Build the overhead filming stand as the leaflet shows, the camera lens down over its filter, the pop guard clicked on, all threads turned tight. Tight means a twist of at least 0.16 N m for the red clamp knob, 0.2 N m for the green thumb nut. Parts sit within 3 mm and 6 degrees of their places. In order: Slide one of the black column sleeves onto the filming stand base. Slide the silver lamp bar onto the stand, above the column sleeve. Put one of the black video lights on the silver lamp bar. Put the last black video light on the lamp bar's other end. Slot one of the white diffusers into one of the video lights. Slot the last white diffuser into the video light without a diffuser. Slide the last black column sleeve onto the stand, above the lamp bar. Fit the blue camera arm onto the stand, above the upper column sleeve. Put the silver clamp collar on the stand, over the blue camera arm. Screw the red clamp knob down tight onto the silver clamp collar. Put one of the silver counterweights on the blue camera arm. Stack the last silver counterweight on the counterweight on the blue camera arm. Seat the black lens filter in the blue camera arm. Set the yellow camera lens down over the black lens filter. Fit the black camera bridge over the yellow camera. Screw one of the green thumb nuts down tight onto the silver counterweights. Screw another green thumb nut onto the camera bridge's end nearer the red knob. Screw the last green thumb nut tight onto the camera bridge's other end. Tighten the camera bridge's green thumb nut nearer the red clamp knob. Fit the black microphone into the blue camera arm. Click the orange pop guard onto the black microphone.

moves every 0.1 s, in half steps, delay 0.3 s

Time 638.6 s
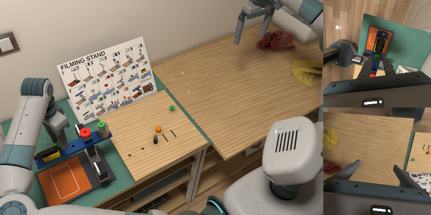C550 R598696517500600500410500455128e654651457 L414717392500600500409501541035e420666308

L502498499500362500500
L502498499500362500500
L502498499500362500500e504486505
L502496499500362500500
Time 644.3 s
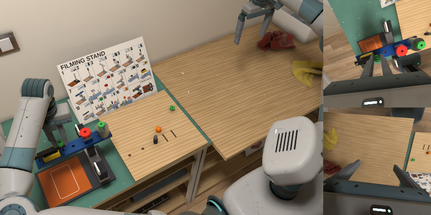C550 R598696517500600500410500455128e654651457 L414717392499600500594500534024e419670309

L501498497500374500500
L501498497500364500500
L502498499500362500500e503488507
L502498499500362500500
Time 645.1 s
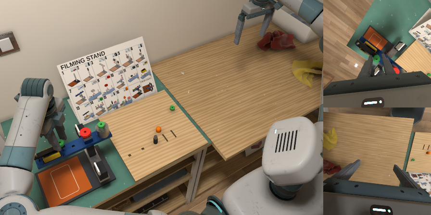C550 R598696517500600500411500455128e654651457 L414717392500600500500500600035e420668309

L501498497500360500500e503488503
L502498499500362500500
L502496499500362500500
L504498498500362500500e504486505
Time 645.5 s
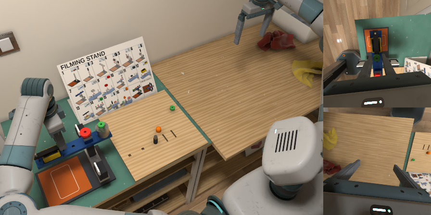C550 R598696517500600500411500455128e654651457 L414717392500600500426500567035e420667309

L504498498500360500500
L504498498498360501500
L502498499500362500500e504488505
L502498499500362500500
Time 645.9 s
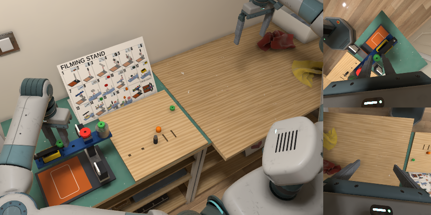C550 R598696517500600500410500455128e654651457 L414717392501600500400501490035e421664308

L502496499500362500500
L502496499500360500500e504486505
L502498499500360500500
L501498497500360500500
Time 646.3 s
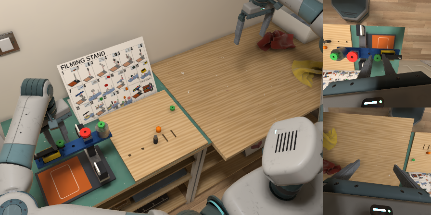C550 R598696517500600500410500455128e654651457 L414717392500600500440500420035e421663308

L503498497500362500500e505486502
L501498497500362500500
L502496499500362500500e506482504
L502498499500368500500
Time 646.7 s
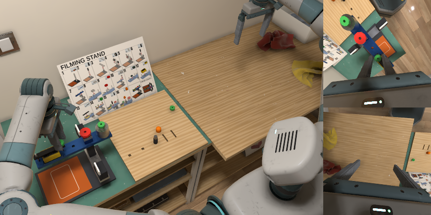C550 R598696517500600500411500455128e654651457 L414717392500600500520500402035e422661307

L502498499500408500500
L501498497500452500500
hold
L502498499501496502465
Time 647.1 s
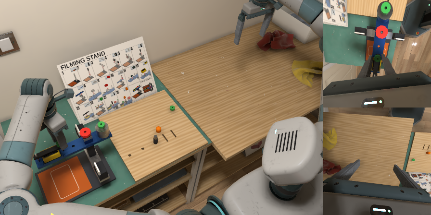C550 R598695517500600500411500455128e654651457 L414717392500600500584500446035e423659307

L504498498
hold
hold
L501498497500508500500
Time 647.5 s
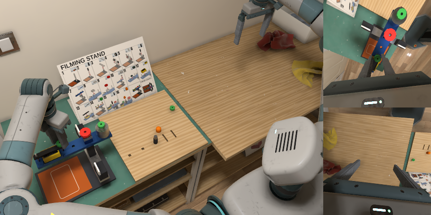C550 R598696517500600500411500455128e654651457 L414717392500600500591500458024e423659307

L501498497500544500500e500498506
L501498497500586500500
L502498499500616500500
L502498499500628500500e496512510
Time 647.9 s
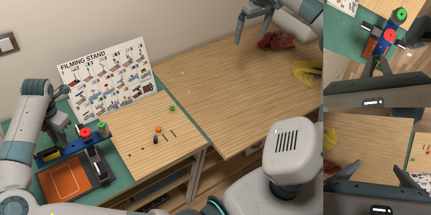C550 R598696517500600500410500455128e654651457 L414717392500600501589500455024e422659307

L502498499500630500500
L501498497500630500500
L501498497500630500500e497510508
L501498497500630500500
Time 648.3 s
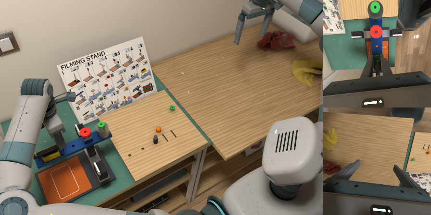C550 R598696517500600500411500455128e654651457 L414717392500600500542500409024e422661307

L502498499500630500500
L502498499500630500500e497510508
L502498499502630499500
L504498498502630499500e498506510
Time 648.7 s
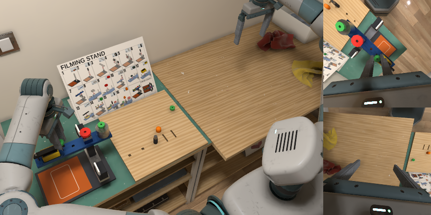C550 R598696517500600500410500455128e654651457 L414717392500600500466500406024e421663308

L504498498500630500500
L504498498500632500500
L504498498502632499500e499504507
L504498498499632498500
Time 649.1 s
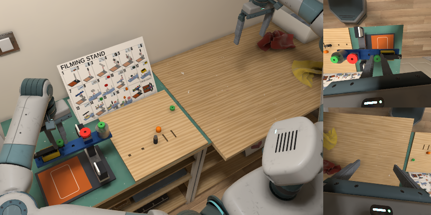C550 R598696517500600500411500455128e654651457 L414717392500600500410500457024e421664308

L504498500499630498500
L504498500499630498500
L504498500501630497500e497510508
L506498500501630497500
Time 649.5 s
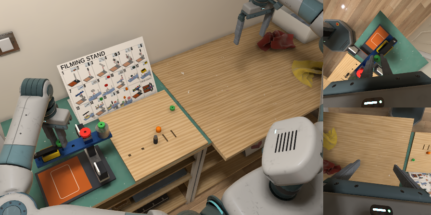C550 R598696517500600500411500455128e654651457 L414717392500600499406500534024e420666309

L506498500502630499500
L506498500499632498500e499506507
L506498500499632498500
L506498500499630498500
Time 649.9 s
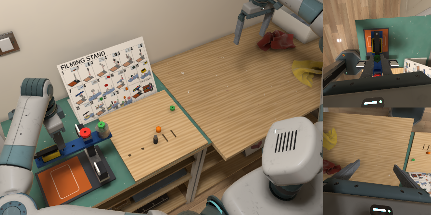C550 R597695517500600500411500455128e654651457 L414717392499600499457500590024e420668309

L506498498499630498500e498508505
L504498498499630498500
L504498498500630500500
L504498498500624500500e499506503
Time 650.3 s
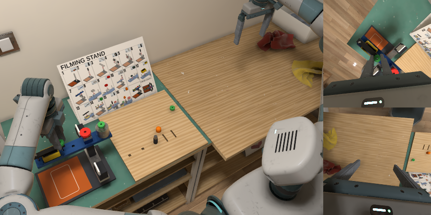C550 R598696517500600500410500455128e654651457 L414717392499600499534501594024e419669309

L504498498500588500500
L502498499500546500500
L502498499
hold
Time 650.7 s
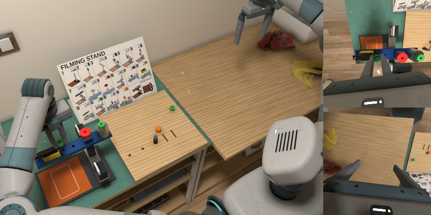C550 R598696517500600500410500455128e654651457 L414717392499600500589501545024e419670309

hold
L502498499500482500511
L502498499500458500500
L502498499500422500500
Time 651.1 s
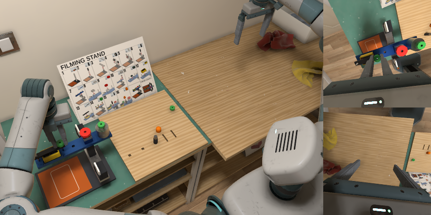C550 R598696517500600500410500455128e654651457 L414717392499600500594500534024e419670309

L504498498500392500500e502490506
L503498497500370500500
L503496497500364500500
L501498497500362500500e503488507
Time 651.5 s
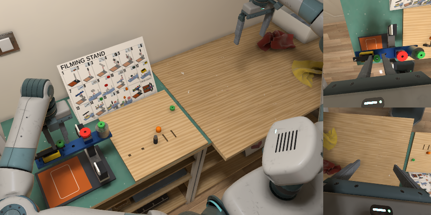C550 R598696517500600500411500455128e654651457 L414717392500600500574500567035e419670309

L502498499500362500500
L502498499498360501500
L504498498498360501500e503488507
L501498497500360500500
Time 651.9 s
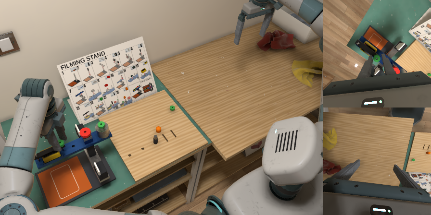C550 R598696517500600500410500455128e654651457 L414717392500600500501500600035e419668309

L501498497500360500500
L501498497500362500500e503488503
L502498499500362500500
L502496499500362500500
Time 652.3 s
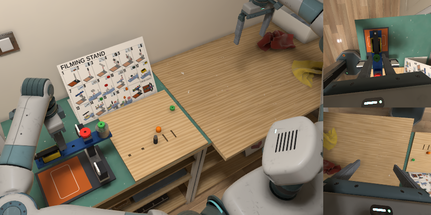C550 R598696517500600500411500455128e654651457 L414717392500600500426500567035e420667308

L504498498500360500500e504488505
L504498498500360500500
L504498498500362500500
L502496499500362500500e504486505
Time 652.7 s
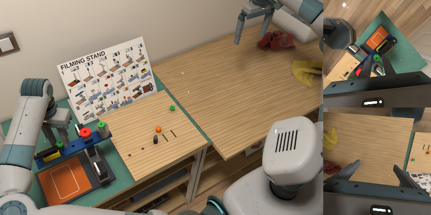C550 R598696517500600500410500455128e654651457 L414717392501600500400501490035e420665308

L501498497500368500500
L502496499500406500500
hold
L502498499
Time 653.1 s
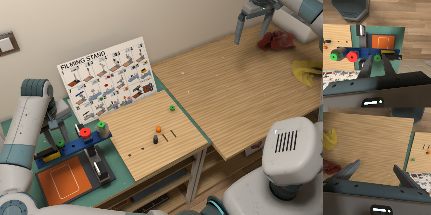C550 R598695517500600500411500455128e654651457 L414717392500600500440500420035e421663308

L502498499500498500465
hold
hold
hold
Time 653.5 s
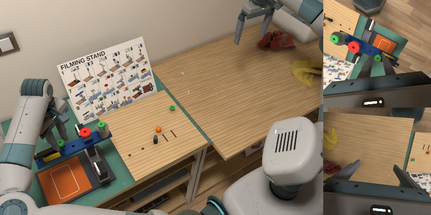C550 R598696517500600500411500455128e654651457 L414717392500600500458500409035e421663308

L504498498500508500500
L504498498500546500500
L504498498500590500500e499504507
L504498498500620500500
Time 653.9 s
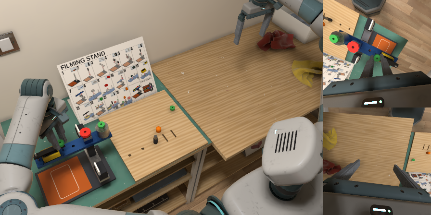C550 R598696517500600500411500455128e654651457 L414717392500600500457500410024e421663308

L504498498500634500500
L504498498500636500500e498508510
L504498498500636500500
L504498498500636500500
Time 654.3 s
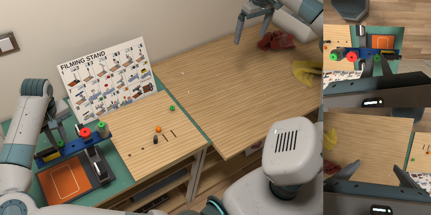C550 R598696517500600500411500455128e654651457 L414717392500600500413500451024e421664308

L502498499500636500500e497510508
L502498499499636498500
L502498499499636498500e499504507
L501498497500636500500
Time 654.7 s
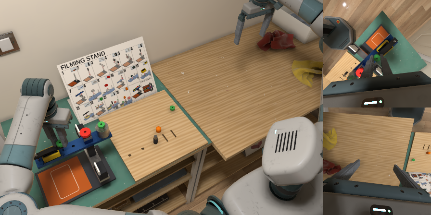C550 R598696517500600500410500455128e654651457 L414717392500600499405500530024e420666309

L501498497502636499500
L501498497502636499500e498508505
L502498499500636500500
L502498499500638500500
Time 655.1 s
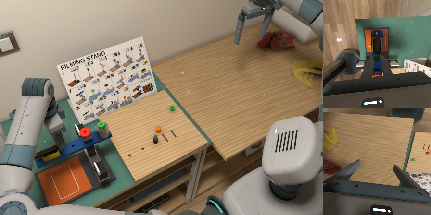C550 R598696517500600500411500455128e654651457 L414717392500600499457500590024e420668309

L502498499500630500500e499506507
L501498497500592500500
hold
hold
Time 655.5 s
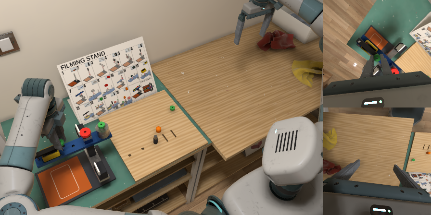C550 R598696517500600500411500455128e654651457 L414717392499600500536500593024e419669309

hold
hold
L504498498500500500511
hold
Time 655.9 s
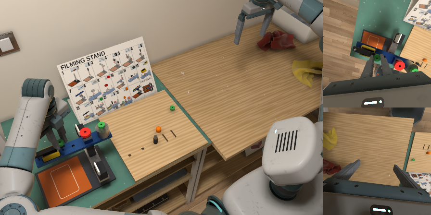C550 R598696517500600500411500455128e654651457 L414717392499600500554500584024e419669309

hold
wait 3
L501484497
L502470499
L509442507500492500500
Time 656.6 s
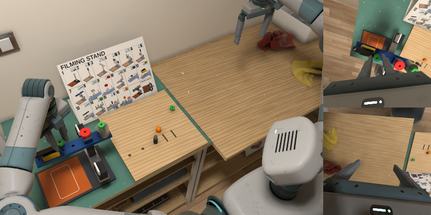C550 R598696517500600500411500455128e654651457 L415717392499600500554500584035e419669309

L523428519500480500500
L552436541500454500500e516452554
L579458565500430500500e520450570
L596478580500414500500e525448581
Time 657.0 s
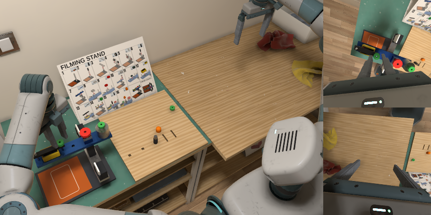C550 R598695517500600500411500455128e654651457 L416710393500600500550500587035e420666311

L600488586500408500507
L603492587500406500500
L603496587500404500500
L602502585500404500500e541460594
